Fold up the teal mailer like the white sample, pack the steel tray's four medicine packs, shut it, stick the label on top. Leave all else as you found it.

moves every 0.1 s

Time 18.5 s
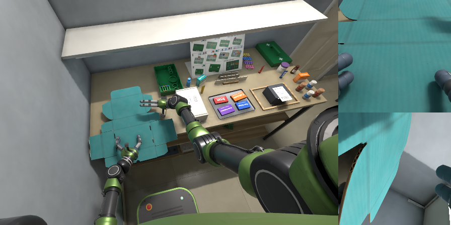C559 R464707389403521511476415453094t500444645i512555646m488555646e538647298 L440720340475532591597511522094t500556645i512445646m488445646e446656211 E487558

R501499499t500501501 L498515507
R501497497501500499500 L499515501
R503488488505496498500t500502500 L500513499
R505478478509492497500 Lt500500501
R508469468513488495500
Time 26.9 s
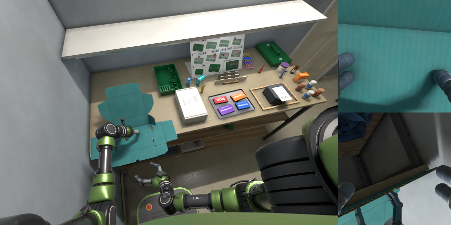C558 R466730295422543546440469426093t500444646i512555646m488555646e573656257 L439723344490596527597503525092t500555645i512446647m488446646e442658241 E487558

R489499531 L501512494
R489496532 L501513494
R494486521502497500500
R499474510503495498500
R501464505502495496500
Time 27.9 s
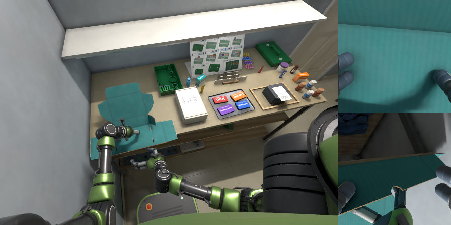C558 R462713312426554540440473425092t500445646i512555646m488555646e572656250 L439723345490596527597503525092t500555645i512446647m488445646e441658242 E487558

R485494544495500488500
R486504543496499489500
R489507533497499492500t500497499
R495506517t500496499
R505499493499497500500t500495499
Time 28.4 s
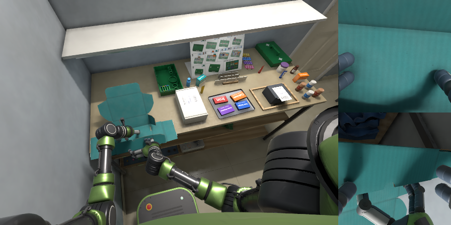C558 R458713324432564536438476426091t500447645i512555646m488555646e560658252 L439723345490596527597503525092t500555645i512446647m488446646e442658241 E487558

R516496474499493503500
R528499464499488504500t500494500
R538504463499484503500
R547512472499481502500
R552516482499479501500
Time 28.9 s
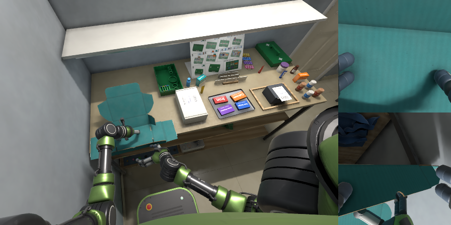C558 R470714312425562522453473416096t500441645i512555646m488555646e574655244 L439723345490596527597503525092t500555645i512446647m488446646e441658241 E487558

R551516493500481500500t500500499
R547514500500484500500t500502500
R539511505501488500500t500503500
R526508505
R514504504501496500500
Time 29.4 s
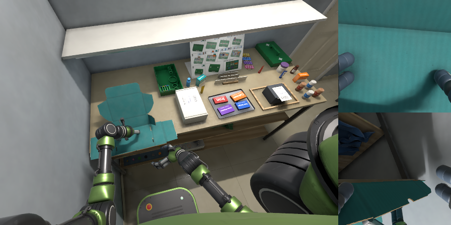C558 R486719312422562508469473409094t500443645i512555646m488555646e574651227 L439723345490596527597503525092t500555645i512446647m488446646e441658242 E487558

hold
hold
hold
hold
R499496511500500499500
R498492521500499498500
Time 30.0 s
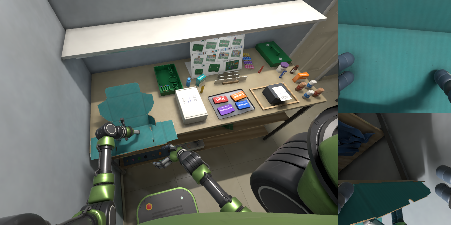C558 R487719312422562507470473408094t500444645i512555646m488555646e572651226 L439723345490596527597503525092t500555645i512446647m488446646e441658242 E487558

R493488530
R488488531500498499500
R481488528500497500500
R476488524500497500500
R471490515500496500500
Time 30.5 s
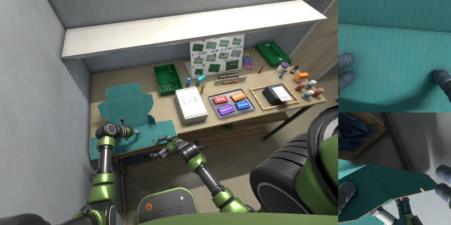C558 R482714323422563505472473408093t500445645i512555646m488555646e565654233 L439723345490596527597503525092t500555645i512446647m488446646e441658241 E487558

R467492506500495500500
R466496496500495500500t500499500
R468498490500496500500
R477500489
R488500494
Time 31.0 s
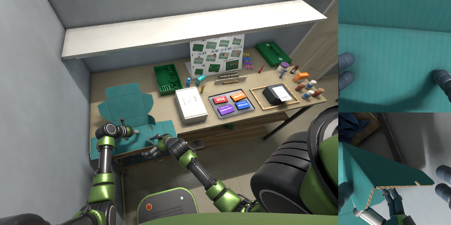C558 R471712323422563501477473406095t500443645i512555646m488555646e564656241 L439723345490596527597503525092t500555645i512446647m488446646e441658241 E487558

R509498502498500502500
R528495509496501504500t500501501 L501511494
R544495510492501507500 L501501494
R552496507489499509500t500499500i500502500m500502500 L501489493498499499500
R559499501486496509500 L499479487495490496500i500498499m500499500
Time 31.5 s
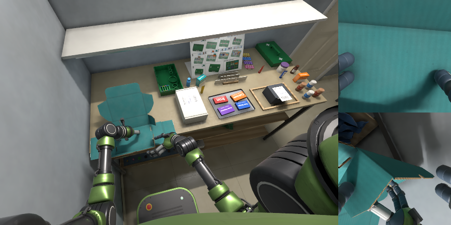C559 R481711324419559497478465409094t500443646i512555646m488555646e562655235 L439723343490596525597503525092t500556645i512446647m488445647e442658240 E487558

R564501495485493508500i500502500m500502500 L498469482491480492500t500502500i500497499m500498500
R566504492484491507500 L498466475487471488500t500506500i500494499m500494500
R564508493484491506500 L499466472485467487500t500504500i500496500m500496500
R555516498483497504500 L500470472485465486500t500507500i500493500m500493500
R543524504483504501500 L502475473485465487500t500503500i500496500m500497500
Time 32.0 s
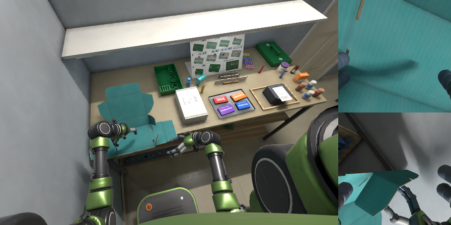C558 R503713323415549480489447416097t500442645i512557646m488557646e551656236 L439712336497599510585497552101t500560645i512441646m488441647e443658236 E487558

R526528510485511499500 L505482476485465486500t500504500i500496500m500496500
R511527515489515499500 L507488478484465486500
R495520519493517499500 L509493481484465486500
R485513521498516499500 L510495484484465486500
R484507516500512499500 L512497486485466486500
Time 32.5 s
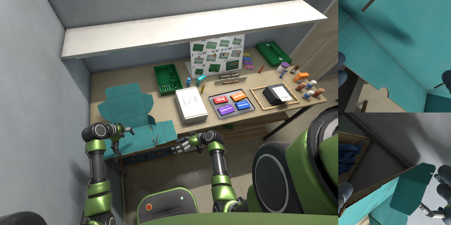C559 R509722329412545487476433429097t500442645i512557646m488557646e550657242 L441706326517598491547500588111t500565645i512437647m488437647e443658232 E487558

R490503509 L512499488485467487500
L509510491489476491500
L505523495494486495500
L503534497
L501537499
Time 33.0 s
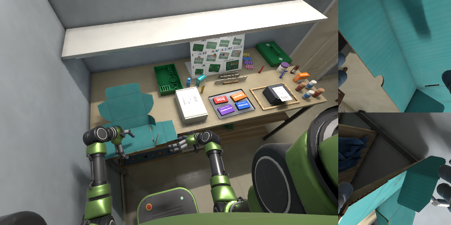C559 R507723331411546493471434431097t500442645i512557646m488557646e551657241 L445711323533593485519509598111t500565645i512437647m488437647e444658230 E487558

L500528499
L500516499
hold
hold
hold
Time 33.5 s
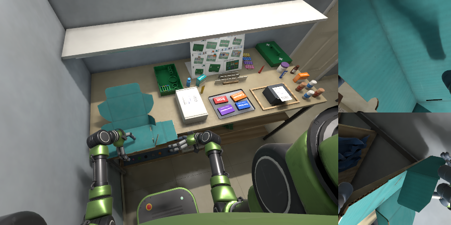C559 R507723331411546493471434430097t500442645i512557646m488557646e551657241 L445718323533593486519509598111t500565645i512437647m488437647e444658230 E487558

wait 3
L500500500
hold
hold
L500500499
hold
hold
R499499500500501500500 L500508499
R498498500500502499500 L500516498
R497498500500503499500 L501525498
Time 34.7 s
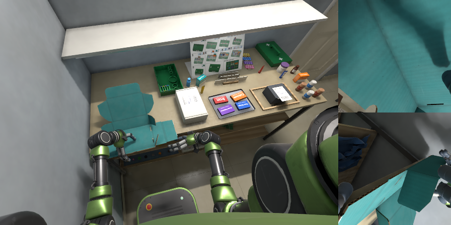C559 R507723331412546494470434431097t500442645i512557646m488557646e551657241 L445721323533593485519509598111t500565645i512436646m488437647e444658230 E487558

R497497500500503499500 L502527497
L502521498
L502519496
hold
R499501503 Lt500501501i500503501
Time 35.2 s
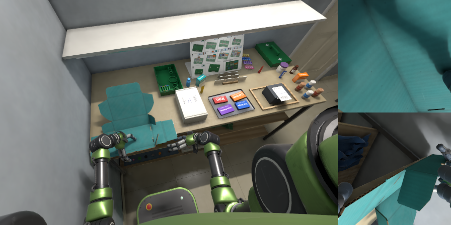C558 R506722333412547496468434431098t500442645i512557646m488557646e551657242 L445724324533594491518503598113t500565645i512434646m488437647e444658230 E487558

Lt500500501
Li500504502
Lt500500501i500505502
hold
R499501503 Li500507503
R499501505 L501515499
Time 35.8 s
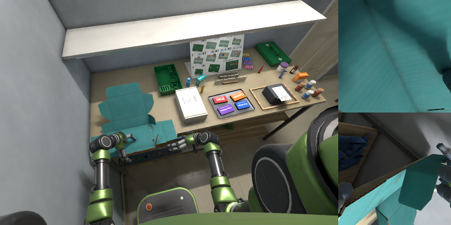C558 R506722333412547496468434431098t500442645i512557646m488557646e551657242 L445724324533594492517502598113t500565645i512433646m488437647e444658229 E487558

Lt500500502i500508503
Lt500499502
Li500509503
Li500508502
Lt500497501i500505501m500502500
Lt500494501i500505501m500504501
R498500502500500500500 Lm500504501
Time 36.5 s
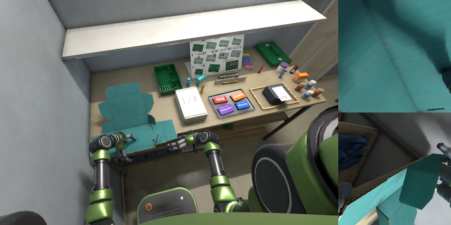C558 R506722333412547496468434431098t500442645i512557646m488557646e551657243 L445724324533594493517502598111t500565646i512435646m488438647e444658229 E487558

R490493499501498503500
R482485496503495506500
R476479493504493508500
R473477493505492510500 Lt500497501i500504502m500499500
R472478494504492512500 Lt500498501i500503502
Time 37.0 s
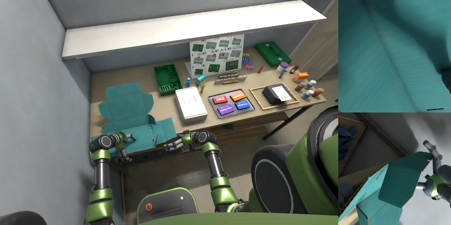C558 R498716331408539492479435427098t500442645i512557646m488557646e552657241 L445724324533594492518502598110t500564645i512434646m488440648e444658229 E487558

R472480496502491515500 Lt500499501m500498499
R472483498501489517500 Lt500500501i500503501m500498499
R473485501500487518500
R474488505498485517500 Lm500498500
R477492507497484516500t500502501 L501515499491502500500t500500501
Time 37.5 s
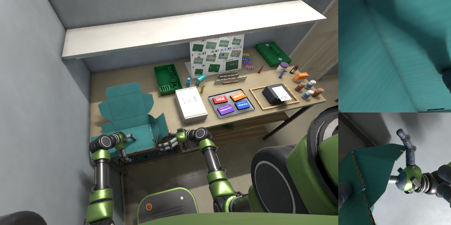C558 R488709329404519477505434425099t500441645i512557646m488557646e552658248 L445724324533594492518502598112t500565645i512433645m488438647e444658229 E487558

R484495507497488511500 L498512500488506502500
R490498505t500502501 L496510502485511503500
R495500503499497503500 L494508503482515505500
L493507503480517506500i500502501
L494506503479518506500
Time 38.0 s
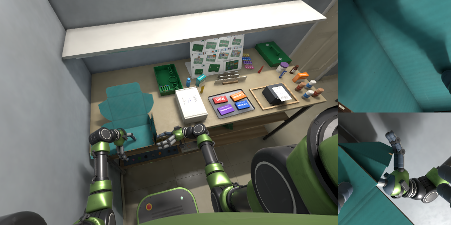C558 R485707330406511469517433427098t500442646i512557646m488557646e551658256 L443722325528594481529511595111t500564646i512435646m488437647e442658236 E487558

R499501502 L494506502480517506500
L496508500483512505500
hold
hold
Lm500501500
